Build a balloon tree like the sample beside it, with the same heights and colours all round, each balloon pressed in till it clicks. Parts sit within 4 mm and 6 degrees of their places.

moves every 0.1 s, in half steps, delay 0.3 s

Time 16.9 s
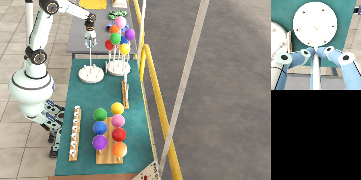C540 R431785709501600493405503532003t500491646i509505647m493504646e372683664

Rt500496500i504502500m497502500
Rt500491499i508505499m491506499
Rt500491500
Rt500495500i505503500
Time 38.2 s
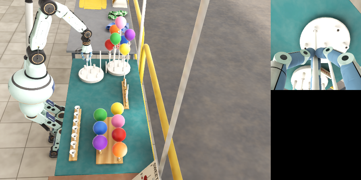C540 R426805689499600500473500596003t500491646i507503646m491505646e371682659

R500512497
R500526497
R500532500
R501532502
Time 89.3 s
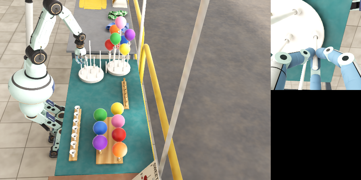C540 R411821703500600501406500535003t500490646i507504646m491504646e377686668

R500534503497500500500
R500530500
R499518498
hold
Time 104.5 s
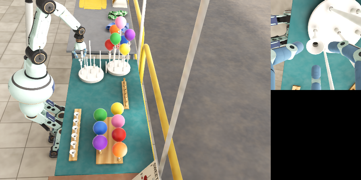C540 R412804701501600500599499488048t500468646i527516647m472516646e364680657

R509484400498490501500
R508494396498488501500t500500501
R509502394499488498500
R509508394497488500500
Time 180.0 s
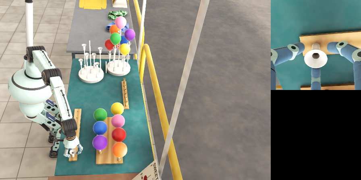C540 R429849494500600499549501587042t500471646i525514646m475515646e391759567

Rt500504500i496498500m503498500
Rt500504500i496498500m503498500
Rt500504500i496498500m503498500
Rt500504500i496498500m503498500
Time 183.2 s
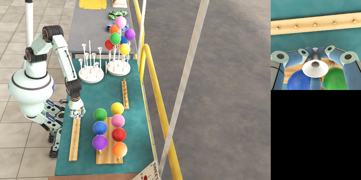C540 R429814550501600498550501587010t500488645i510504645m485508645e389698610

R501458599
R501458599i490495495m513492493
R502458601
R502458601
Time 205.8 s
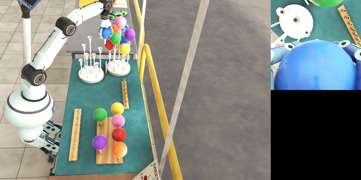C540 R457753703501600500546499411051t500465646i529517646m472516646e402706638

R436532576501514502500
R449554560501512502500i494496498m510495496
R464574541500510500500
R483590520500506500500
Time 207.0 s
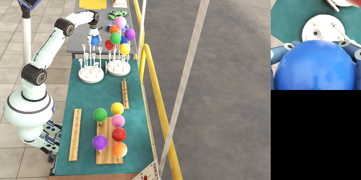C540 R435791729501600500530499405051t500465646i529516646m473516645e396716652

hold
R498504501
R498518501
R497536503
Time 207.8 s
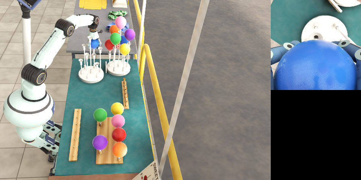C540 R435799729501600500530500405052t500464646i529516646m472516645e397718653

R500524500
R500522500
R500528500
R500534500t500507499i492496498m508496498
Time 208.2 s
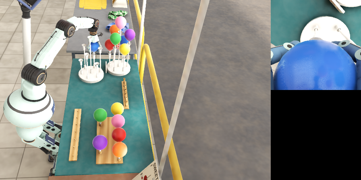C540 R435804729501600500530500405052t500464646i529516645m472516645e397719654

hold
hold
R498530501498500501500
hold
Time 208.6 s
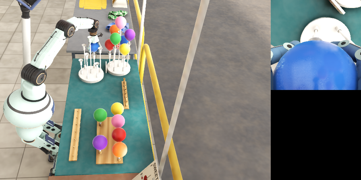C540 R435805729502600501530501405051t500463646i528515645m473515645e398719654

hold
R500516500
R500500500
R500486500
R499476498
R499480498
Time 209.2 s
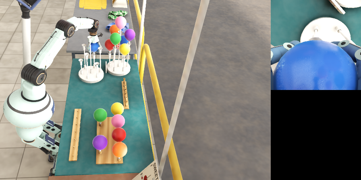C540 R435804729501600501530500405051t500463646i528516645m472515645e397719654

hold
hold
hold
R500498500
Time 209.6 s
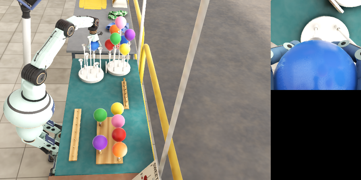C540 R435801729501600500530500405051t500463646i528516645m472515645e397718653

R500500500
R502510499497500500500
R503520500496500498500t500505499i495497499m506497499
R503516500496500498500t500502500i498499500m502499500
Rt500499500i501501500m499501500
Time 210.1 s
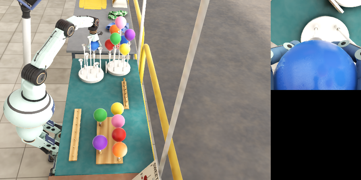C540 R435801729501600500530500405051t500463646i528516645m472515645e397718653

Rt500497500i503502500m497502500
Rt500496500i504502500m496502500
Rt500494500i507504501m492505501
Rt500494500i507505501m492506501
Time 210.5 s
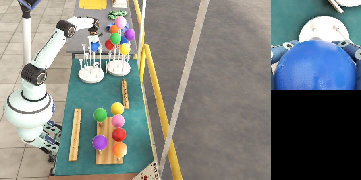C540 R436804729502600498530497405055t500461646i530517645m471516646e397720655

Rt500496500i506505501
Rt500501500i502502500m498502500
hold
Rt500504500i498499500m502499500
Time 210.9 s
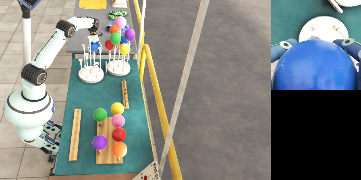C540 R436804729502600498530497405071t500455646i537521646m463521647e397720655

Ri495497500m505497500
Rt500500501i500499500m501500500
Rt500504499i495497499m505497499
Rt500501500i501500500m499500500
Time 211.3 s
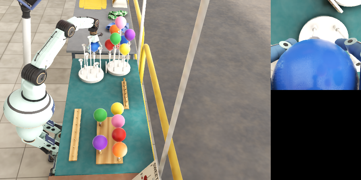C540 R436804729502600498530497405070t500457646i537522646m462522647e397720655

hold
hold
Rt500499500
hold
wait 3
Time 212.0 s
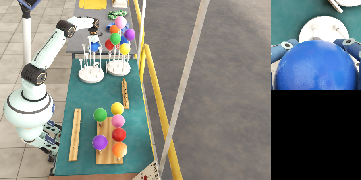C540 R436804729502600498530497405067t500458646i536520646m464521647e397720655

hold
hold
Rt500494500i505503500m495503500
Rt500482500i516509500m484509500
Rt500480500i518511500m482510500
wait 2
Rm498502500
hold
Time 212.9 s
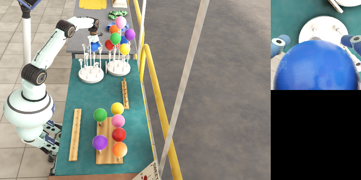C540 R436804729502600498530497405105t500439647i552530647m448530647e397720655

hold
R500496500
R500482500
R500462500
R500444500
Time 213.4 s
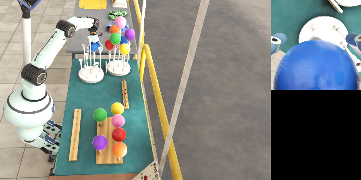C540 R436804729502600498530497405110t500437646i555532646m446532647e397720654

R500432500
R500426500
R500428500
R498440501
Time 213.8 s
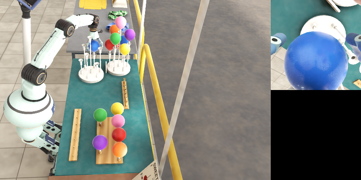C540 R436792729502600498530497405110t500437646i555532646m446532647e396717653

R498456501
R500478500
hold
hold
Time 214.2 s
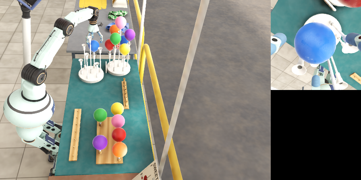C540 R436779729502600498530497405110t500437646i555532646m446532647e395716652

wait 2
R500480500
R499456498
R498432494500502500500
R494420487
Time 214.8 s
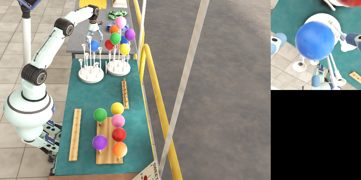C540 R436778729502600498530497405110t500437646i555532646m446532647e395716653

R483432462500502500500
R472454437500502500500
R464480415500504500500
R460500405500504500500
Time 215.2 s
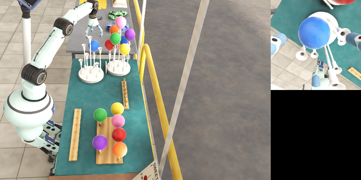C540 R434763726502600498529498404110t500437646i555532646m446532647e393711649

R456512400500504500500
R456518400498504501500
R458518402498504501500
R458518402498504501500
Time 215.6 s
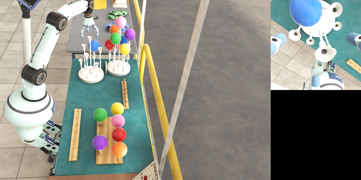C540 R427759708503600499526498404110t500437646i555532646m446532647e386691628

R462520398498504501500
R469522397500506503500
R482522399501506502500
R495522399500504500500
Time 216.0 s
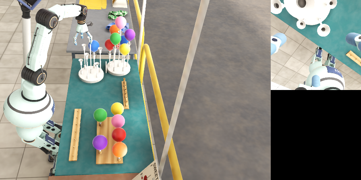C540 R417764686502600499523498403110t500437646i555532646m446532647e378682608

R510522399498504501500
R527524403498506501500
R544524410497506500500
R560524417499504498500
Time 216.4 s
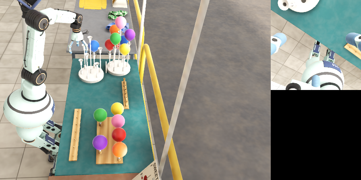C540 R414769663502600500520500402110t500437646i555532646m446532647e370678591

R573522429500504500500
R584522438500506500500
R593520446499506498500
R597518453
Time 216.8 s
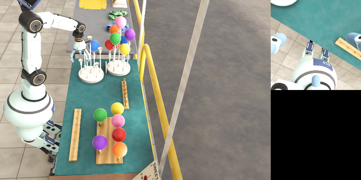C540 R425774643501600500516500401110t500437646i555532646m446532647e367678589

R598518458499504498500
R601520458499504498500
R599520459499504498500
R599522459499504498500
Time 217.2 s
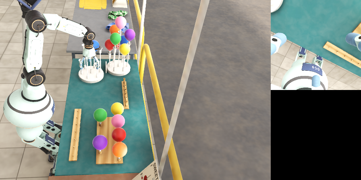C540 R445778632501600500512500401110t500437646i555532646m446532647e377680595

R598532461499504498500
R591544464499504498500
R569558473
R545568482
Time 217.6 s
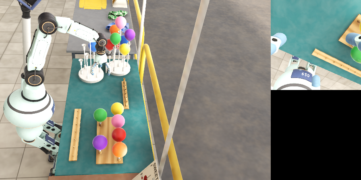C540 R466783622501600500509500400110t500437646i555532646m446532647e393685598

R523560493500502497500
R510540499
R501520502
R498508501500500500500
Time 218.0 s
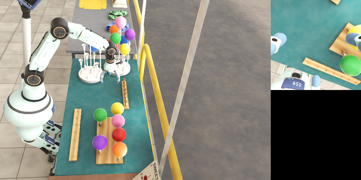C540 R479796617501600500507500400110t500437646i555532646m446532647e405692600

hold
hold
R500498500
R503488500e500490500
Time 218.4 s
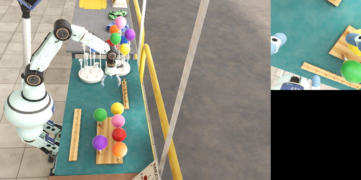C540 R480800617501600500506500400110t500437646i555532646m446532647e406693600

R503476500e503476500
R503474500e503468500
R500484500e504476502
R497498500
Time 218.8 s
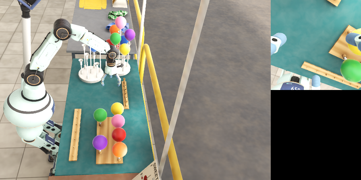C540 R480797617501600500506500400110t500437646i555532646m446532647e406690600

hold
hold
hold
hold
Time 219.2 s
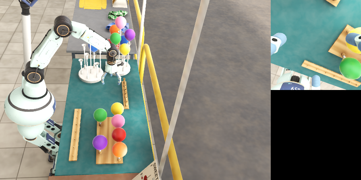C540 R480795617501600500506500400110t500437646i555532646m446532647e407687600

R508508482500496500500
R516516460500490500500
R526526435500482500500
R535536417500476500500
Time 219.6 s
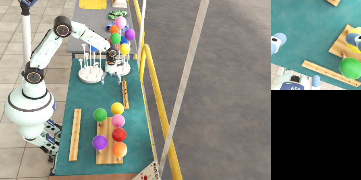C540 R480796615501600500508500400110t500437646i555532646m446532647e408688600

R539540408500472500500
R538540406500468500500
R535536412499472498500
R530532424499478498500
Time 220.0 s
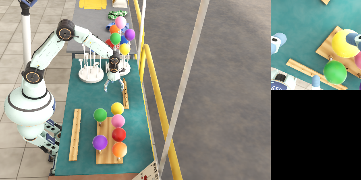C540 R487803598501600500525500403110t500437646i555532646m446532647e415692594

R523524444499484498500
R516514463499492498500
R507506483
R502502496498498501500
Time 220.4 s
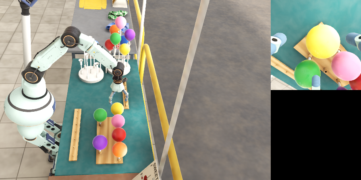C540 R494810582501600500542500409110t500437646i555532646m446532647e422698588

hold
hold
R500524500500502497500
R500550500
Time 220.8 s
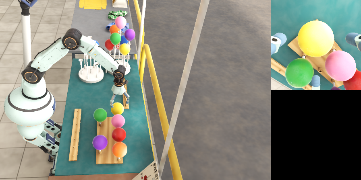C540 R495811579500600499543499410110t500437646i555532646m446532647e423699587

R498572501
R500586500t500507500i495497500m504498500
R500590500
R500584500i495497500m504498500
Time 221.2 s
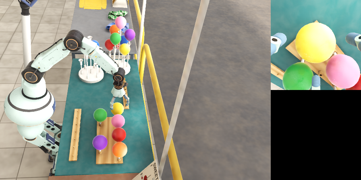C540 R495821579501600499543499410110t500437646i555532646m446532647e427703587

R500564500t500501500i495497500m504497500
R500540500i495497500m504497500
R500520500t500501500i495497500m504497500
Rt500502500i495497500m504498500
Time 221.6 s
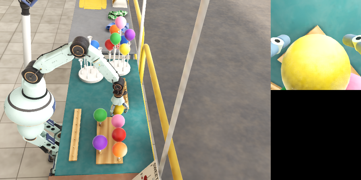C540 R495838579501600500543499410098t500444646i549529646m450529647e434713586

Rt500503500i495497500m504498500
Rt500503500i496497500m504498500
Rt500503500i496497500m504498500
Rt500504500i496497500m504497500
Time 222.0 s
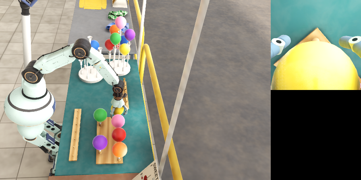C540 R495841579501600500543499410089t500445646i543525646m454526647e436714586

Rt500505500i496498500m504497500
Rt500505500i496498500m504497500
Rt500505500i496498500m504498500
Rt500505500i496498500m505498500
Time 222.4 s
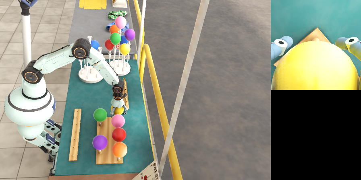C540 R495841579502600500543499410079t500450646i539522646m459524647e435714586

Rt500505500i496498500m505498500
Rt500505500i496498500m505497500
Rt500505500i496498500m505497500
Rt500505500i496498500m505497500
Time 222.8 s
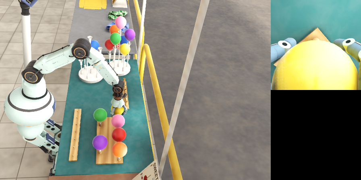C540 R495841579502600500543499410068t500456646i535520646m464521647e435714586

Rt500505500i501500500m499500500
Rt500502500i498499500m503498499
Rt500504499i493496498m507496498
Rt500507498i488493496m512493496
Rt500508498i490494497m510495497
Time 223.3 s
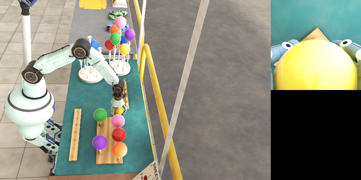C540 R495841579501600500543499410060t500461647i532518646m467519647e435714586

Rm507496498
R500496500
R500480500
R500460500
R500446500
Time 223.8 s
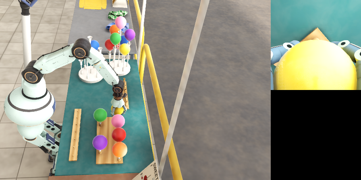C540 R495841579501600500543499410052t500463646i528516645m472516645e435714586

R497440503
R490446522
R481456543
R472460569500502500500
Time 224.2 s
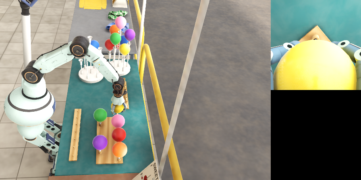C540 R495831580502600499543499410051t500464646i528516645m472516645e431708586

R464458587
R460460595500502503500
R459462593500504503500
R460464595
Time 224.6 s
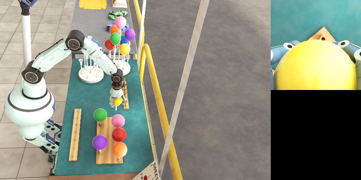C540 R490821591502600499542499409051t500464646i528516645m472516645e423699593

R460466595501502502500
R457466597501502502500
R459466596501504502500
R460468595
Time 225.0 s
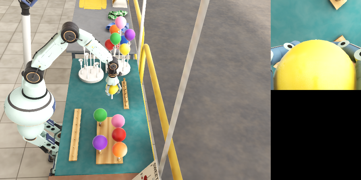C540 R481813612501600499540498408051t500464645i528516645m472516645e414693601

R459468596501502502500
R459468596501504502500
R460468598
R460470598502502499500
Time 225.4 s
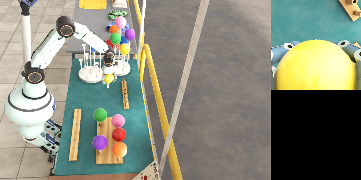C540 R472805634501600499538499407051t500464645i528516645m472516645e407689608

R459472596501502502500
R459472596501504502500
R459474596
R459476599501502502500
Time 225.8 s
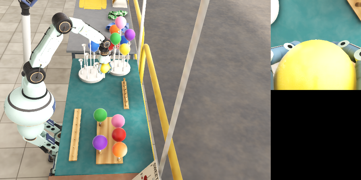C540 R463798656501600499536499407050t500464645i528516645m472516645e402688615

R459478599501502502500
R460484595
R465492583
R474504559503502500500
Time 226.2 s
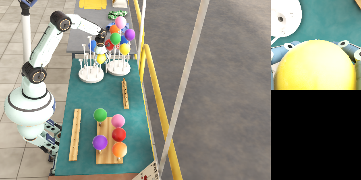C540 R453792677501600500534499406050t500465645i528516645m472516645e399690623

R485512534
R495510515
R498504504i494495498m506496499
hold
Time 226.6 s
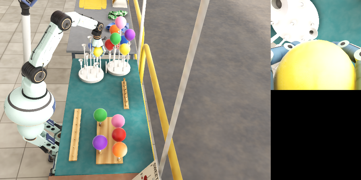C540 R446792693501600500533500405050t500465645i528516645m472516645e399693630

hold
R501518502
R503536503
R503542503
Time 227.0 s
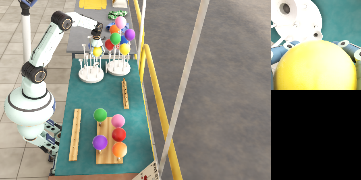C540 R446793694501600501533500405051t500463646i528515645m472516646e399693631

R500538500
R497532500
R497526500
R498522501
